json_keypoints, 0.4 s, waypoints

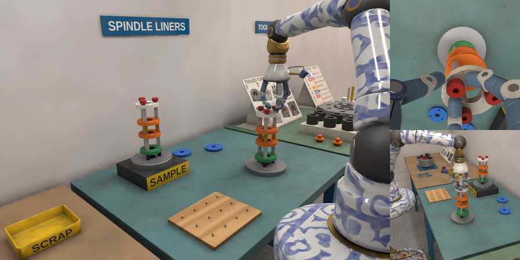R 469 -316 1059, 0 0 -100, 29 96 0, 28, tips 0 -22 147, 19 11 146, -19 11 146. Base. Camera -55 589 1289, 69 -66 -29, -70 -71 -4
{"arm": {"points": [469.1, -315.8, 1178.7, 461.7, -338.6, 1058.7, 475.6, -293.1, 1058.6], "thumb": [0.0, -21.9, 146.6], "index": [19.0, 10.5, 146.2], "middle": [-18.7, 10.7, 146.2]}, "base": [0.0, 0.0, 0.000]}

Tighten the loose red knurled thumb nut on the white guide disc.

{"arm": {"points": [469.9, -315.0, 1178.1, 482.7, -335.2, 1058.1, 456.0, -296.0, 1058.1], "thumb": [0.0, -22.0, 146.5], "index": [19.2, 10.5, 146.1], "middle": [-18.4, 10.7, 146.1]}, "base": [0.0, -0.3, 0.000]}
